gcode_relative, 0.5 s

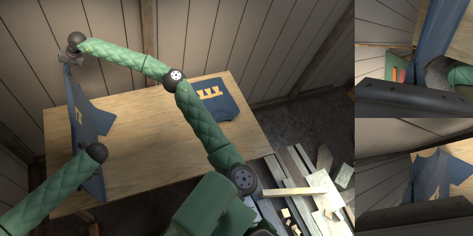R 1096 -65 373, 24 46 -86, -41 -75 -52, 4. L 559 222 374, 25 46 -85, -40 -75 -52, 3. Base. Camera 65 222 1430, 34 -41 -85, -71 -70 5

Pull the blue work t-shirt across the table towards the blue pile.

T1 G91 G1 X6.8 Y14.2 Z47.6 A6.3 B-3.6 C-0.1 S0.3
T2 G91 G1 X8.0 Y14.6 Z47.6 A6.2 B-3.6 C-0.2 S0.0
